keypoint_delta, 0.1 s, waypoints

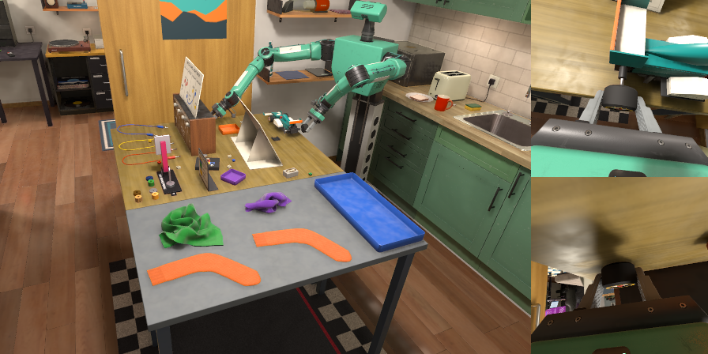R -309 934 2216, -71 64 -29, 38 0 -92, 51. L 298 907 2118, -59 77 -25, -38 0 92, 51. Base. Camera 954, 3 51 86, 100 -6 0

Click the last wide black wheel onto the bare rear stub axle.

R500499500505501490498500508 L501499500503501491496501509 B500500500
